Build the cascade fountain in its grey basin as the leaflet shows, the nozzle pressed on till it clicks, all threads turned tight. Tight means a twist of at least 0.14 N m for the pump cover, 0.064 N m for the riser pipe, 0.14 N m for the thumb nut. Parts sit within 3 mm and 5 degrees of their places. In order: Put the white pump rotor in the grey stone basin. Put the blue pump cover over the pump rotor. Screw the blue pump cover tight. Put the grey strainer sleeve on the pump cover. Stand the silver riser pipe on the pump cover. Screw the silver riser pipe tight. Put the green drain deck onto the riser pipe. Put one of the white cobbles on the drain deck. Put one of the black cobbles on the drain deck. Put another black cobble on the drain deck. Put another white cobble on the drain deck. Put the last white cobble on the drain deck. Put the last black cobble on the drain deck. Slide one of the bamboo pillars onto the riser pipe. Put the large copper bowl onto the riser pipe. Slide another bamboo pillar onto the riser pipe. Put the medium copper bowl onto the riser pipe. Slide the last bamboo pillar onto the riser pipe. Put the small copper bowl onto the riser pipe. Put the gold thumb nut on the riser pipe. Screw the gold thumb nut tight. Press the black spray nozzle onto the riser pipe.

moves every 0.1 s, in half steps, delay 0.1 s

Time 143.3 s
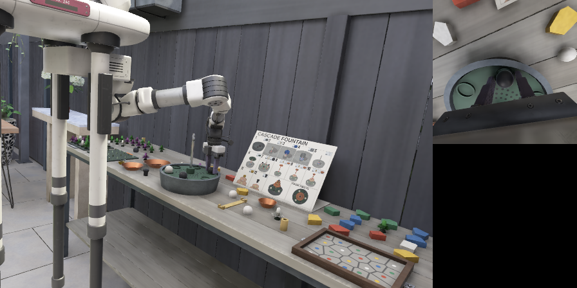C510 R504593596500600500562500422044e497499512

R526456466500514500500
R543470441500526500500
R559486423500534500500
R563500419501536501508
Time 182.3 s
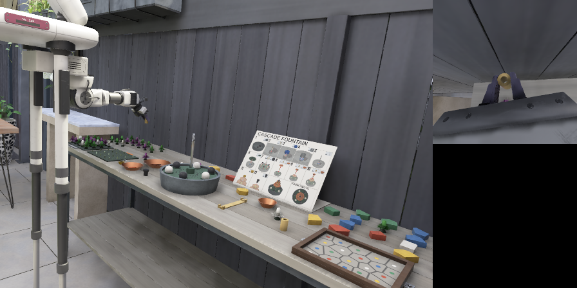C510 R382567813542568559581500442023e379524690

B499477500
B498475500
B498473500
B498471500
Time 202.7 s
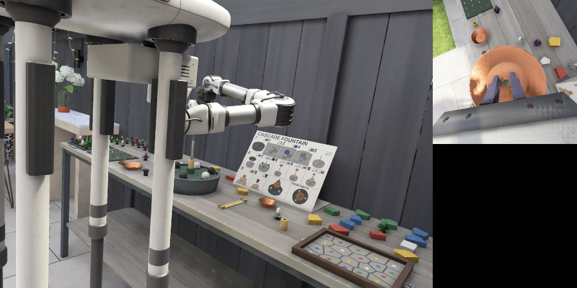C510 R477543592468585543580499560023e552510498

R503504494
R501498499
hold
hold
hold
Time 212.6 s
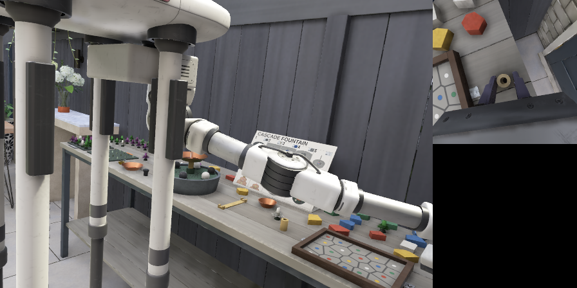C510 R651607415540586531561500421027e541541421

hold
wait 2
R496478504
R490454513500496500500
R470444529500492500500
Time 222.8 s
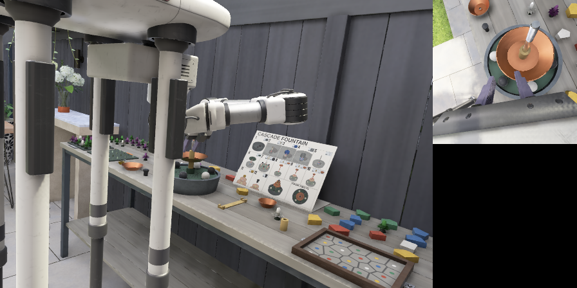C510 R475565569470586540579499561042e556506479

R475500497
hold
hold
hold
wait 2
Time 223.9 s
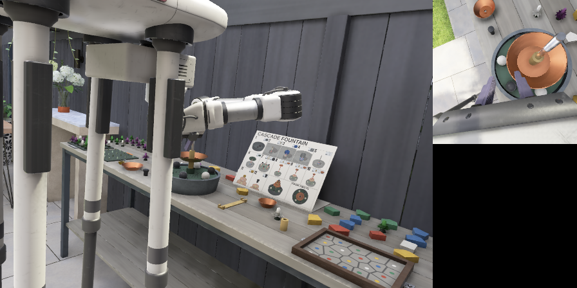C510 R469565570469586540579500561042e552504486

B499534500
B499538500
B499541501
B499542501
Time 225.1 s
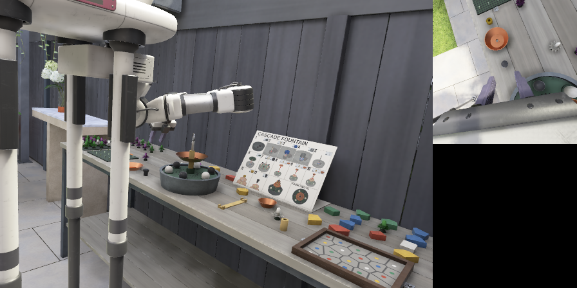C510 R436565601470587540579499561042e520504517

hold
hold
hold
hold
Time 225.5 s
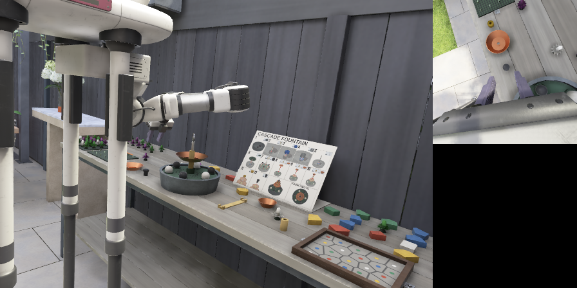C510 R433565603470587540579499561042e517504519

hold
R486510514494500497500
R471524531489500491500
R454542550480500486500
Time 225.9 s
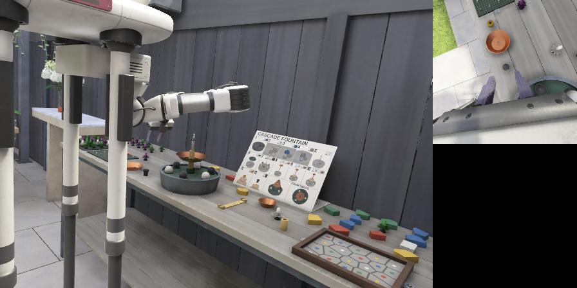C510 R432565604470587539579500561042e517503521

R445554561478500483494
R438558566476500481500
R437560567476500481500
R435560568476500481500
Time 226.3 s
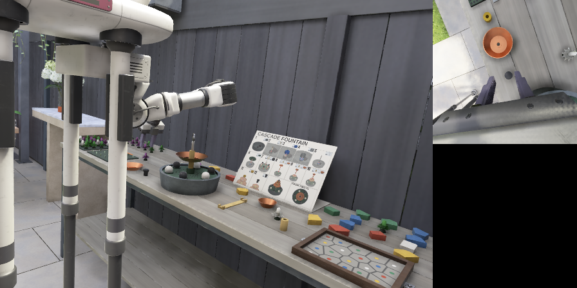C510 R423574614479594527579500561042e505501550

R437560567476500481500
R441562563478500483500
R448562556479500484500
R464558541486500488500
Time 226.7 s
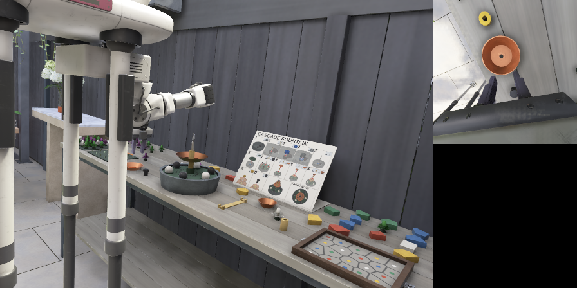C510 R408589629494600507579501561036e484507575

R478546524493500493500
R493526510
hold
hold
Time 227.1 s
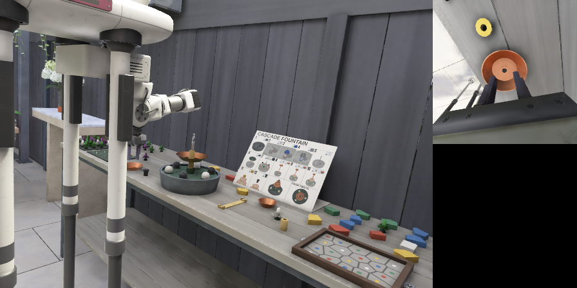C510 R403598635500600499579500561036e472513583

R499500499
hold
R500500500
hold
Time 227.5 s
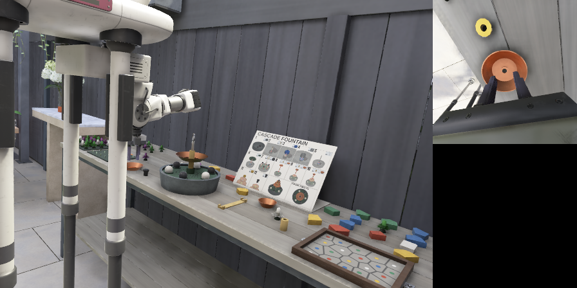C510 R403598635500600500579500561036e472513583

hold
hold
hold
R500502500
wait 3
R500514497
R500530494
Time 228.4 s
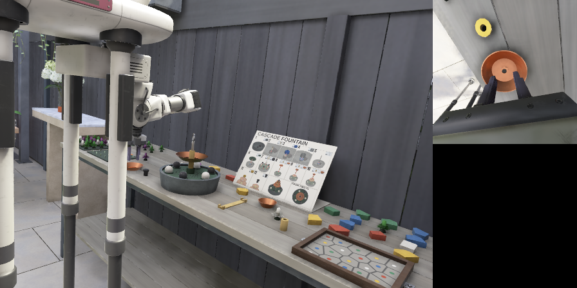C510 R403599635500600500579500561036e472514583

R500540494
R500540497
R501536499
R501532499
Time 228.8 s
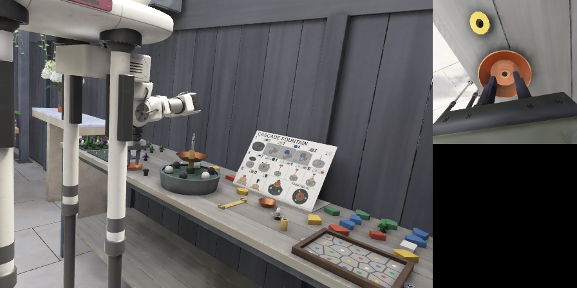C510 R403605634500600500579500561036e472517583

R501520501
hold
hold
R500506500500500500495
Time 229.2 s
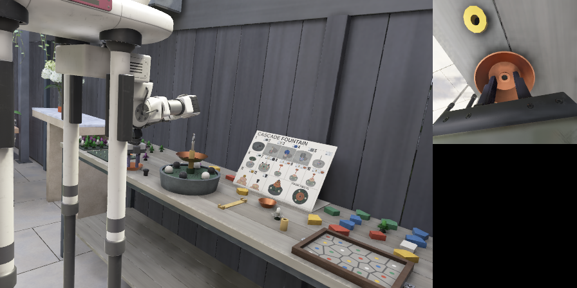C510 R403609634500600500579500561035e472519584

hold
hold
hold
hold
R500506500499500501495
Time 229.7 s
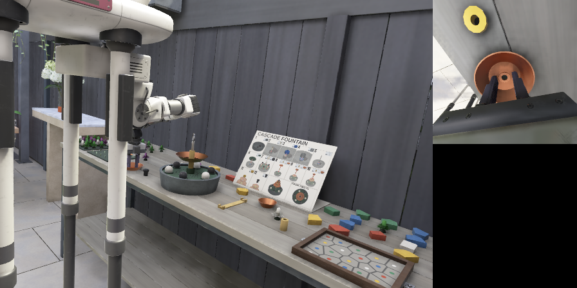C510 R403609634501600500579500561031e472519584

hold
R500506500500500500495
hold
R500506500499500501495
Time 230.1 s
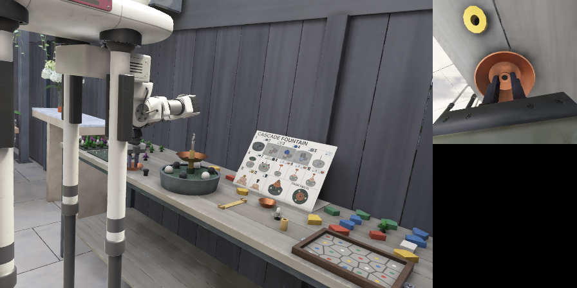C510 R403609634501600500579500561023e471519584

hold
R500506500500500500495
R500506500500500500504
hold
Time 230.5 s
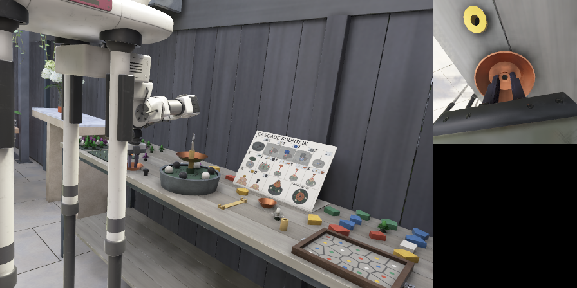C510 R403609634501600500579500561023e471519584

hold
R503482497
R510456493
R529428483501502501500
R549416470500504500500
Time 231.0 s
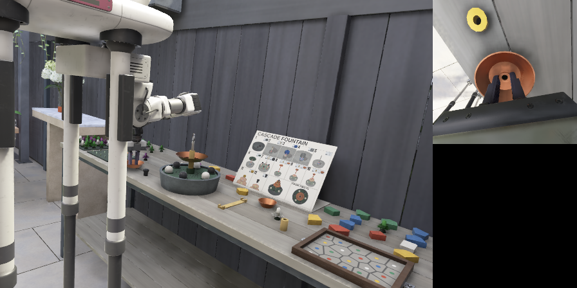C510 R404606634500600500579500561023e473517583

R564418460500506500500
R573424454500506500500
R576428452499506501500
R577426453
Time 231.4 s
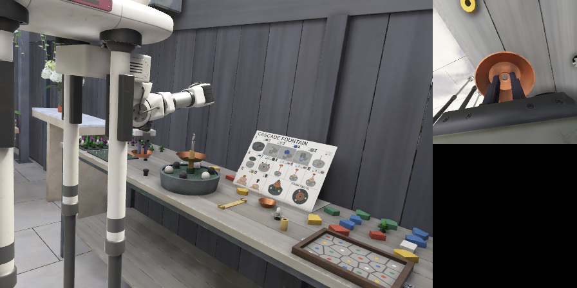C510 R418587625500600501581500558022e486505573

R577428453499504499500
R576428452499504499500
R573428452500504500500e555480419
R574426453500504500500e555498416
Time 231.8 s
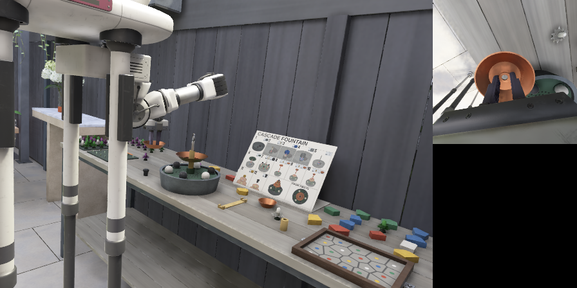C510 R432574616500600500583500556022e498495557

R577428453e548492414
R577428453499504499500e537478411
R577430453e537496414
R581436452497504500500e537516417
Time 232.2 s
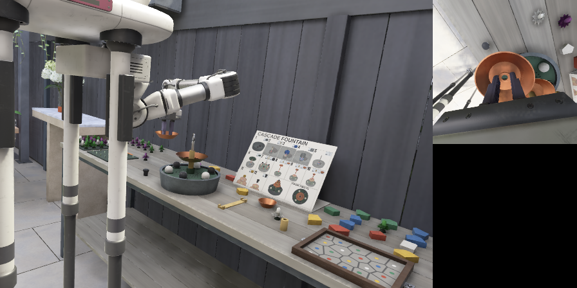C510 R450557605500600501585499553022e508493538

R588444453e532514416
R591450453500504500500
R591460453
R588474453499502499500
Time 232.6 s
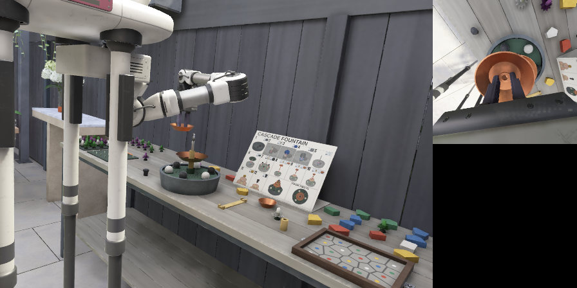C510 R468545595500600501586500551022e515494520

R568496467
R543514481
R520514492
R506506497
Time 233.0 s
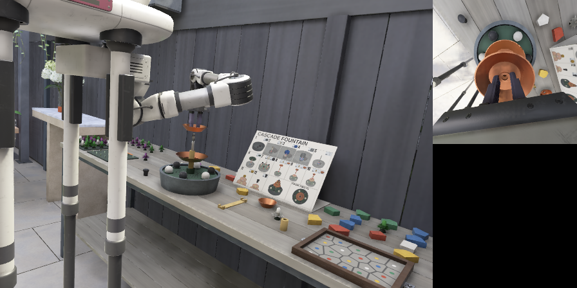C510 R480545589500600500586500551022e517496507

hold
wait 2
R499506499
R499514499
R499516499
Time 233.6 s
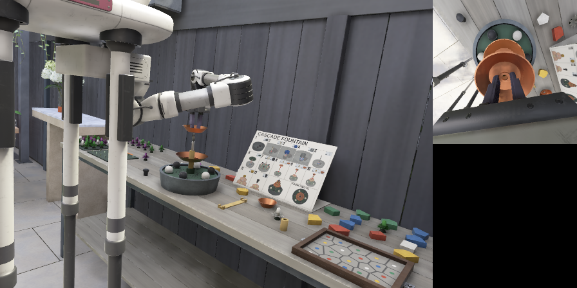C510 R481546588500600500586500551022e517497506

R500514500
R500508500
R500504500
hold
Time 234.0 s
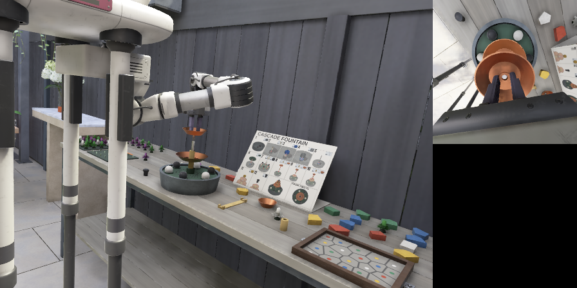C510 R481548588500600500586500551022e517498506

hold
hold
R500520500
R500542500
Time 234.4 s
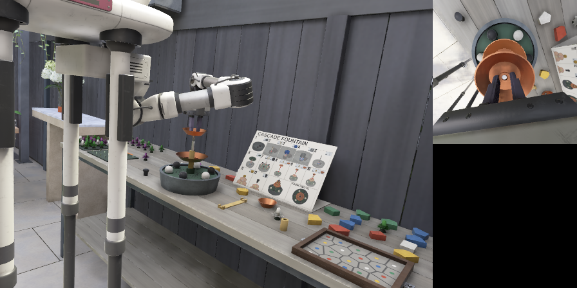C510 R481549588500600500586500551022e517498506

R500560500
R500562500
R501556499
R501544499
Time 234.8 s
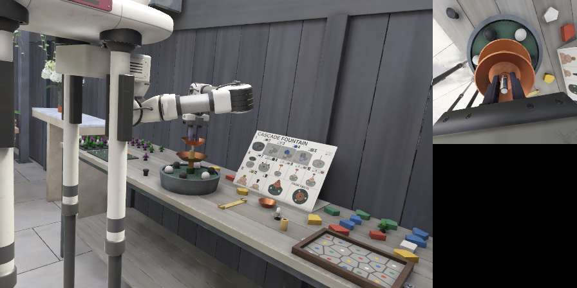C510 R480561588500600500586500551023e519503506

R500532500
R500522500
R501510499
R501502499
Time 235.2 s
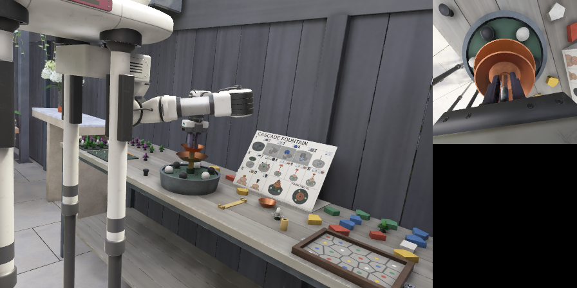C510 R481567588500600500586500551022e519507507

hold
hold
R500502500500500500511
hold
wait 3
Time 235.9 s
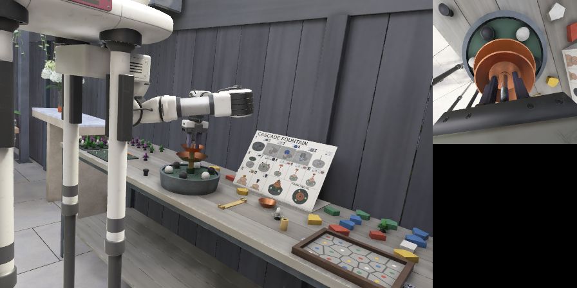C510 R481568588500600500586500551032e519507506

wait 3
R501478499
R509456492
R533452468
R557466444
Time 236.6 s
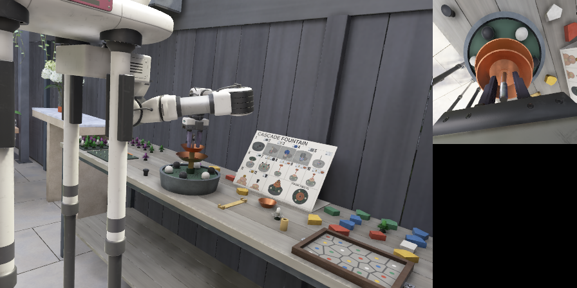C510 R481563588500600500586500551033e519505505

R573482426
R579496420500502500510e489518397
R579508418
R577516419
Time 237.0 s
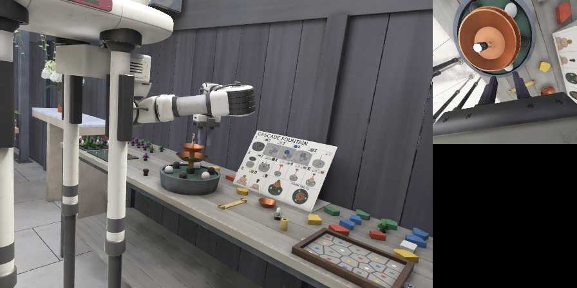C510 R493559576500600500586500551033e517505486

R576524420
R576530420
R575534419
R573536420
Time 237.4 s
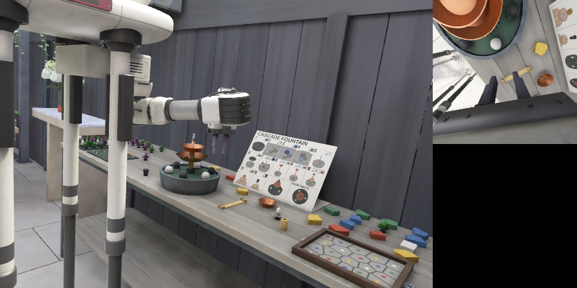C510 R511563557500600500587500550036e512511466

R573536420
R573536420
R573536420
R573536420
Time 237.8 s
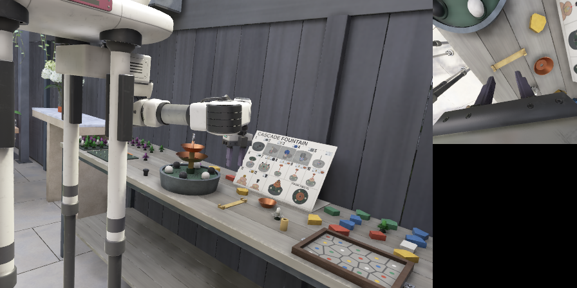C510 R527571540500600500587500550043e504516452

R573536420
R573536420
R575538422e479524473
R575538422
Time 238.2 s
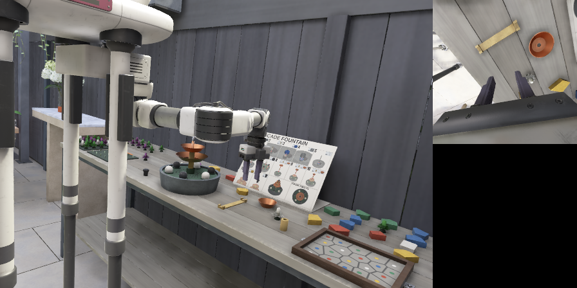C510 R542579523499600500587501550043e498520444

R573538420
R572538422
R569540425500500497500
R565544432
